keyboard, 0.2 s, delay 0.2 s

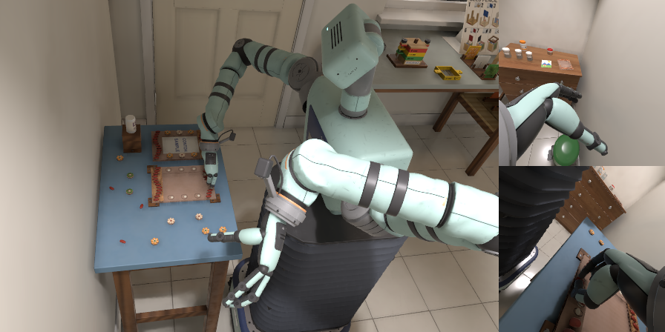R 10 1015 915, 0 100 -1, 8 -1 -100, 0, tips 14 30 90, 16 46 92, 6 38 53. L 32 544 321, -83 55 -12, -32 -28 91, 81, tips 13 10 103, 18 -89 104, 3 -89 105. Base. Camera 1023, 10 71 70, 99 -13 0

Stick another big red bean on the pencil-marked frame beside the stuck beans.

R> z2 thumb 0 -3 0 index 0 4 1
